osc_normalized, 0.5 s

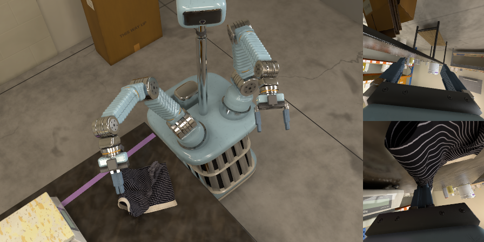R 324 -664 980, 69 -33 -64, 48 87 8, 2. L 487 -87 996, 72 -50 -47, 57 82 0, 93. Camera 1017 -846 2250, -50 33 -80, 62 78 -6

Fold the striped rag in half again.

[0.082, 0.191, 0.185, -0.450, 0.230, 0.022, 0.93, 0.000, 0.000, 0.000, 0.000, 0.000, 0.000, -0.98]
